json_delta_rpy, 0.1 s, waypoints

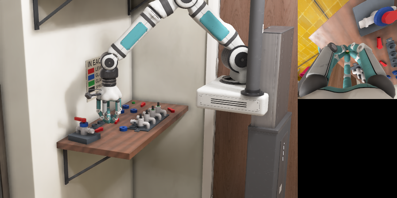R 508 329 99, 1 0 -100, 13 -99 0, 13, tips 0 -14 146, 14 -5 147, 9 12 146, -8 11 146, -14 -4 146. Base. Camera -485 1873 666, 45 -86 -25, -89 -46 0

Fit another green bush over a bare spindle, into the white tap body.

{"arm": {"position": {"x": -15.2, "y": -92.9, "z": 10.3}, "rotation": {"roll": -0.3, "pitch": 0.2, "yaw": 0.0}, "grip": 0.00, "thumb": {"thumb_x": 0.0, "thumb_y": 8.3, "thumb_z": -4.3}, "index": {"index_x": -11.8, "index_y": 4.3, "index_z": -6.9}, "middle": {"middle_x": -6.5, "middle_y": -9.5, "middle_z": -6.6}, "ring": {"ring_x": 7.2, "ring_y": -9.7, "ring_z": -6.5}, "little": {"little_x": 11.1, "little_y": 3.6, "little_z": -6.7}}, "base": {"forward": 0.4, "left": 0.2, "turn_left": 0.1}}
